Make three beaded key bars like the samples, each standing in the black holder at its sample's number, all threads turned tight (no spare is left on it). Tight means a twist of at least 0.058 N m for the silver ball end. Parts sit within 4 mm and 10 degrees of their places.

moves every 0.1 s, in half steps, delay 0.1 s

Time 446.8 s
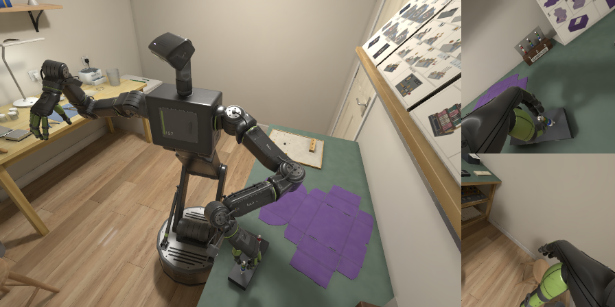C537 R334620440500600500478500402096t515488623i521606624m504606625r487607622l472604602e330632507 L519683346500600499403500525018t515470625i524436626m506436625r490460566l479461560e557628397

hold
hold
hold
Lt500497500i500504500m500502500
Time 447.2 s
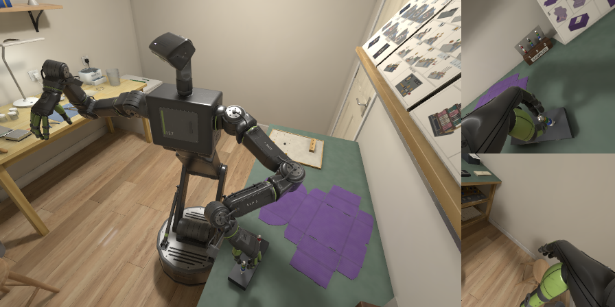C537 R334620440500600500478500402096t515488623i521606624m504606625r487607622l472604602e330632507 L519683346500600500403500525018t515470625i524436626m506436625r490460566l479461560e557628396

Lt500495500i500506500m500505500
Lt500497500i500503500m500503500
Lt501488497i499506498m500505498r500500499l500500499
L502498502500502500500t501486495i499507497m500506497r500500497l501500497
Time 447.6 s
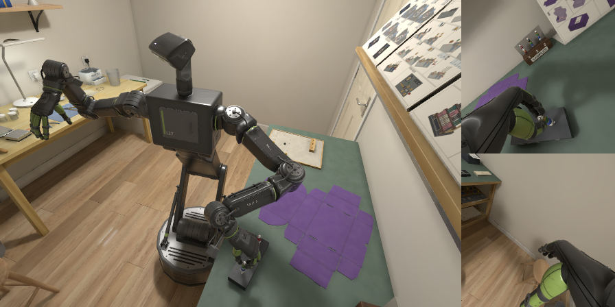C537 R334620440500600500478500402096t515488623i521606624m504606625r487607622l472604602e330632507 L519683346500600500403500525011t515466625i524441626m506440625r490460566l479461560e557628396

L502498500500534500500t500492497i499505498m500504498
L502498498500578500500r500500497l501500497
L502498500500606500500t500492498i499506499r500500497l500500497
L502498502500616500500t501488496i499507498m500505498
